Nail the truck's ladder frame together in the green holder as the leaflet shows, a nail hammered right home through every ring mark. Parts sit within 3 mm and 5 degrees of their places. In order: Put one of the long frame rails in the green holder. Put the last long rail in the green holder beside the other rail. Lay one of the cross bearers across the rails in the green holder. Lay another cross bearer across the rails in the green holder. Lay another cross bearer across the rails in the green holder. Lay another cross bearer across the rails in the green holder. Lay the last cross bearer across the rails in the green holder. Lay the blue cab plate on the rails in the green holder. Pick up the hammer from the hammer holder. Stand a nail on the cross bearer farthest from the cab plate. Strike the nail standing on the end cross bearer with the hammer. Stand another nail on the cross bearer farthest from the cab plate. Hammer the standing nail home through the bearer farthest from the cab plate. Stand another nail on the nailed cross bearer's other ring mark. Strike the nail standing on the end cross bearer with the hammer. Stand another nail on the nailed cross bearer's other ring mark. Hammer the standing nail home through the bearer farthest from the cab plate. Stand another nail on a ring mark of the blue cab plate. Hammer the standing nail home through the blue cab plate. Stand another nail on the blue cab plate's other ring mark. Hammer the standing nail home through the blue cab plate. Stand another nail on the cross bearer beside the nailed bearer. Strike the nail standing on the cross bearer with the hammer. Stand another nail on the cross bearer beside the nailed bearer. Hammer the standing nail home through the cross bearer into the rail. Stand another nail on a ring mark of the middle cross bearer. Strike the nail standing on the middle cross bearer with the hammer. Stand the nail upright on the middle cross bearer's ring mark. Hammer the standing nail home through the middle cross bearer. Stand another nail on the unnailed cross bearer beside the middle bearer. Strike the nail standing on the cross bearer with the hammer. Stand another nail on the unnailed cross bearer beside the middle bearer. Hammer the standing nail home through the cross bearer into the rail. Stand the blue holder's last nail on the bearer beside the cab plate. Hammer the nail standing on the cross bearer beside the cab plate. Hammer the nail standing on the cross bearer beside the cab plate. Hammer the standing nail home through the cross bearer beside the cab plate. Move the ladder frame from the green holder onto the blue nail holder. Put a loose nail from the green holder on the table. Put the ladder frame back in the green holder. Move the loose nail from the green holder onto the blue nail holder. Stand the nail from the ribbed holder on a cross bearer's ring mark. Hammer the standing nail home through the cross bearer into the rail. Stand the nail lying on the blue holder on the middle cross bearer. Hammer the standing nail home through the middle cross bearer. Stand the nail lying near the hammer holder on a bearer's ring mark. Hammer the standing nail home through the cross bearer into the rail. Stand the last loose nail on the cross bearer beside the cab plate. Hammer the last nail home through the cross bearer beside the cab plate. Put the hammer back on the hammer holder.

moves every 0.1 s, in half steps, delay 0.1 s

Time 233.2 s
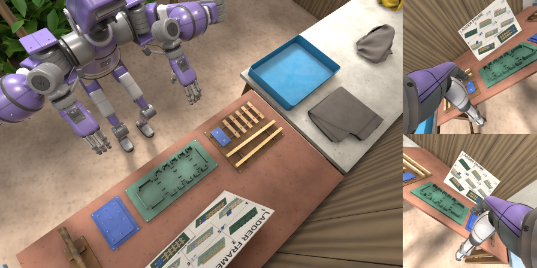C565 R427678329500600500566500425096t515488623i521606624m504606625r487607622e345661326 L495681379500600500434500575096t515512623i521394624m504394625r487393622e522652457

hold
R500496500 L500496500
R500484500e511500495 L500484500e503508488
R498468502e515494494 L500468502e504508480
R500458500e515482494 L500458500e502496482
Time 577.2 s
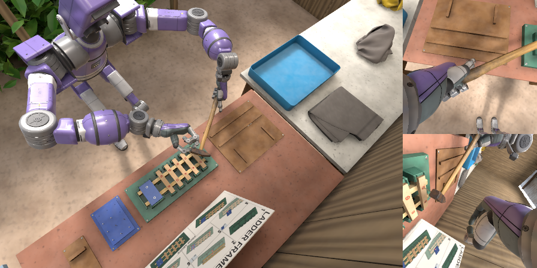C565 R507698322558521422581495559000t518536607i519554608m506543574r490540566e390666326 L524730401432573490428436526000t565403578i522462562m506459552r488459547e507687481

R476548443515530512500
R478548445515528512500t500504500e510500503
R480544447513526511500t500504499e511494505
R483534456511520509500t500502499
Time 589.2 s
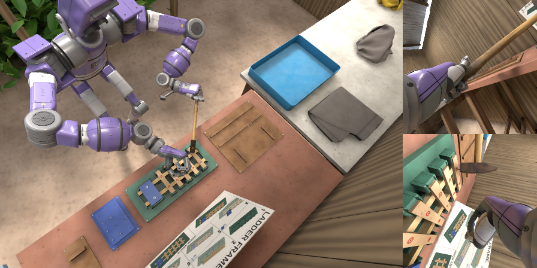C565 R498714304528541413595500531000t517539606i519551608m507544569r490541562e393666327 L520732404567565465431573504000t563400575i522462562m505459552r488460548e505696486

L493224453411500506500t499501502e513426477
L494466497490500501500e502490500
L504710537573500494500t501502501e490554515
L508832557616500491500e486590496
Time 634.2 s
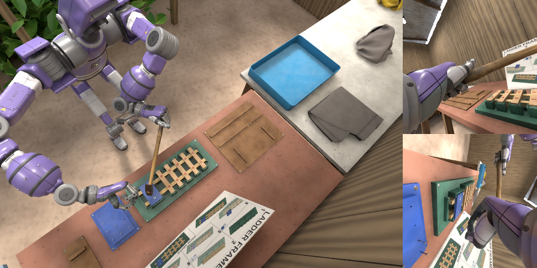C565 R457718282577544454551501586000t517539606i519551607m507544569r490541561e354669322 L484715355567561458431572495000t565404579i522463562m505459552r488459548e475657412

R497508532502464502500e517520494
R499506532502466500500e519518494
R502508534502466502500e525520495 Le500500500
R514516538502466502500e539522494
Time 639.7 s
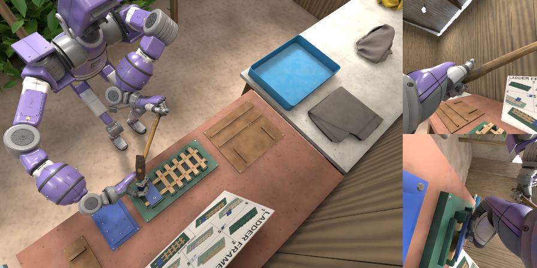C565 R467730298588546489512500599000t517540606i519550607m507544568r490541560e371680321 L484692351566548442430567476000t563402577i522462561m505459552r488459547e476650416

L505786543599500493500e510676447
L499744542585500495500e513682475
L498574518526502501500e505556494
Re500504500 L498392486471502505500e493402509
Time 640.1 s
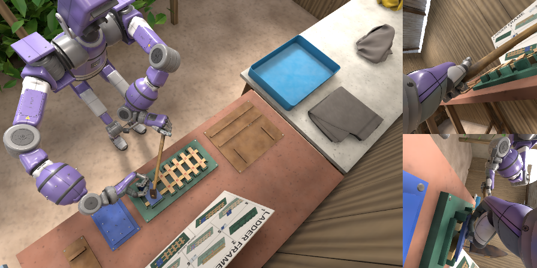C565 R467730298588546489512500599000t517540606i519550607m507544568r490541560e370681320 L484744360568569475432572514000t554393567i523460563m506461555r489465552e478678409

L496268459435500505500e485324531
L496204447405500506500e482320556
L496270463423502506500t500501501e488380551
L499522506508500499500t501501501e500506496
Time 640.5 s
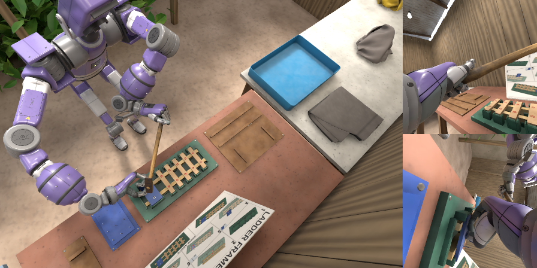C565 R467731298588546490512500599000t517540606i519551607m507544568r490541560e371680321 L484693350566548442430567475000t563403578i522463562m505459552r488459547e475646418

L506734535581500495500e506618446
L505796545604500491500e510676443
L503758543591502492500e513692471
L498604522536502498500e509580495
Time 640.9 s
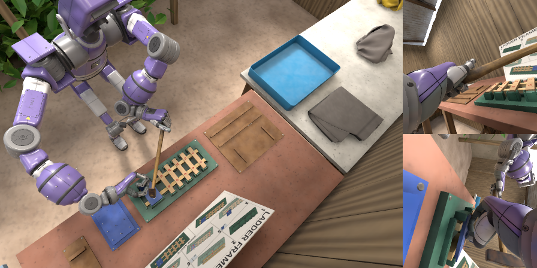C565 R467730298588546489512500599000t517540606i519551607m507544568r490541560e370680321 L485735357568567471433573510000t561399574i522462562m505460553r488461549e478677409

L497422494481502506500e493426505
L498284464439500505500e485326525
L496212449411500506500e480314550
L493234455411500506500t498500501e486358557
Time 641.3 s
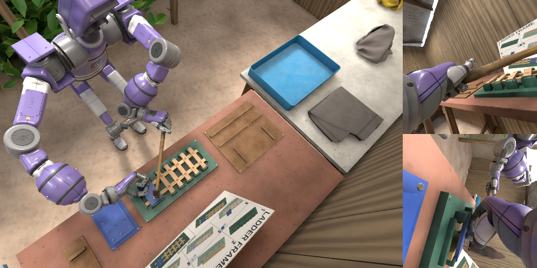C565 R467731298588546490512500599000t517540606i519551607m507544568r490541560e370680321 L484713354566559454430571490000t564403579i522463562m505459552r488459547e476652415

L500472498492500501500t500501501e497482508
L507702531571500494500e507600454
Re500502500 L507794545604502491500e512670441
L501766542593502492500e514692467
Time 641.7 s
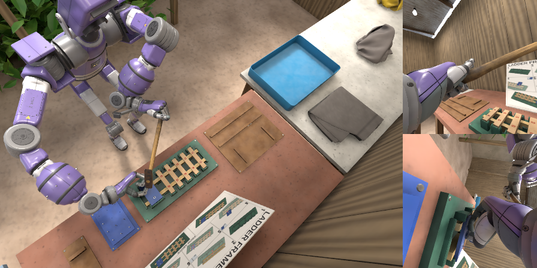C565 R467731298588546490512500599000t517540606i519551607m507544568r490541560e370680321 L485720355567563460431572498000t564403579i522463562m505459552r488459547e476665410

L499642528549500497500e509612491
L498460500491500505500e496454504
L498308468447502506500e486342519
L495224451417500505500e483310546
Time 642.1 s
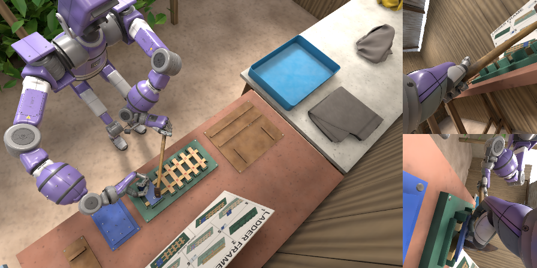C565 R467731298588546490512500599000t517540606i519551607m507544568r490541560e371680321 L484732358567566465431572504000t563401576i522462563m505459552r488459547e477665411

L494206449403500507500t498500501e483342561
L499420488474500503500t501501501e496456520
L505670529559500494500e506580462
L507788545602502491500e513658439
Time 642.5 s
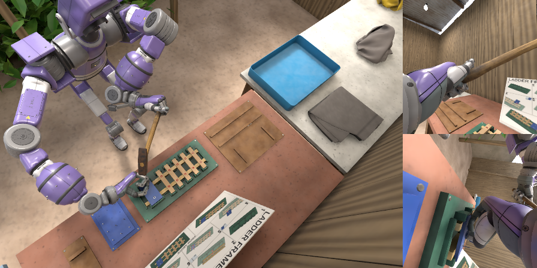C565 R467730298588546489512500599000t517540606i519550607m507544568r490541560e371680321 L484700352566552446429568480000t563402577i522462562m505459552r488459547e476654414

L503768543595502492500e514686463
L499674532561500497500e509638487
L497494506502500502500e496484500
L499340476457502503500e488360515
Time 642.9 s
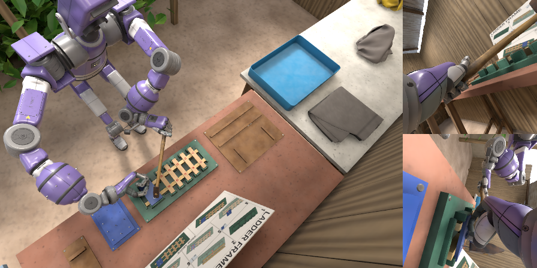C565 R467731298588546489512500599000t517540606i519550607m507544568r490541560e371680321 L484743360567569473431572511000t557394568i523460563m506461554r489465551e478676409

L497238453425500504500e482314538
L494192445399500507500t498501502e485328563
L496364479455500503500t499501501e493426531
L504630523547500497500t501501501
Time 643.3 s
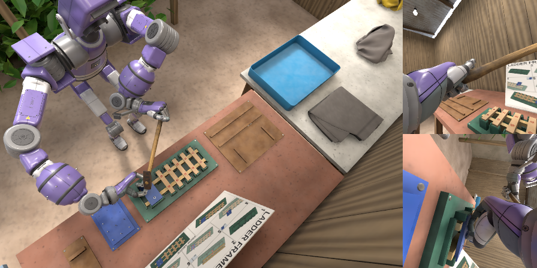C565 R467730298588546489512500599000t517540606i519551607m507544568r490541560e371680321 L484689349566545439429565471000t563402578i522462562m505459552r488459547e475646417

L508778541597502493500e511652441
L503780545600502491500e511686455
L500712538575500494500e510664483
L497532510514500502500e504518500
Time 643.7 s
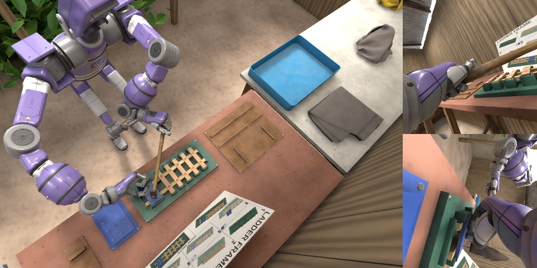C565 R467730298588546489512500599000t517540606i519551607m507544568r490541560e371680321 L485740358569568473433573512000t558396570i523461563m506460554r488463551e478680409

Re502502500 L498362480461502506500e491378511
L498250460427502506500e482312532
L496196445403500507500t499502503e482320558
L495320471441500504500
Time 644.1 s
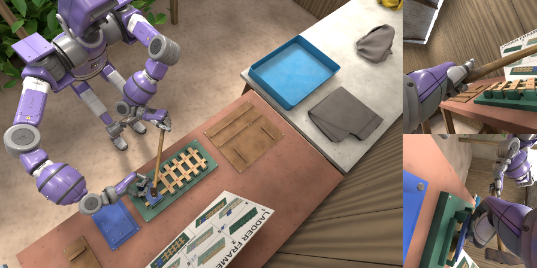C565 R467731298588546490512500599000t517540606i519551607m507544568r490541560e371680321 L484708352566555449430570485000t564403579i522463562m505459552r488459547e475650415

L501570512525500497500t500501501
L506760541591500494500e512640445
L505786545601502493500e509678451
L501740542583502493500e510682479
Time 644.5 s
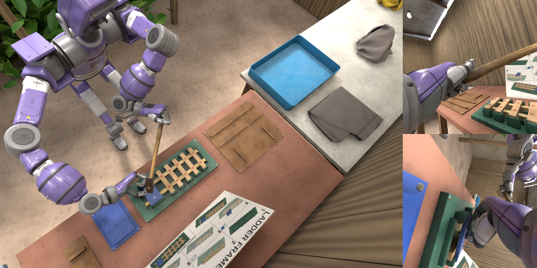C565 R467731298588546490512500599000t517540606i519551607m507544568r490541560e371680321 L484727356567565465431572503000t564403579i522463562m505459552r488459547e477670409

L498568516524500499500e504552496
Re502502500 L498388486471502505500e491398507
L497318470455502505500e484346516
L496378479472500503500e486404515
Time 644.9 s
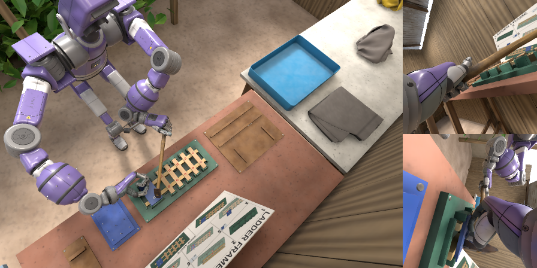C565 R467731298588546490512500599000t517540606i519551607m507544568r490541560e371679321 L484728357567564462431572501000t563403578i522463563m505459552r488459547e477663411

Lt500501501
L502496498t501501502
Lt501501501
R496504498
